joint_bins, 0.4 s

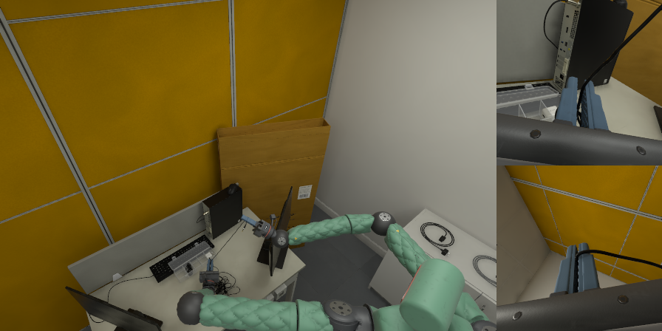R joints 92 -21 -97 86 -51 -42 24, 497 663 657, 15 89 42, 48 30 -83, 2. L joints 61 94 -120 92 99 62 -5, 521 873 188, 98 17 4, 17 -98 0, 7. Torso joints 825. Camera -384 524 1702, 77 11 -63, 14 -99 1

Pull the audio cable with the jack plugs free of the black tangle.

131 129 132 130 130 128 127 0 127 125 126 126 132 134 128 20 130
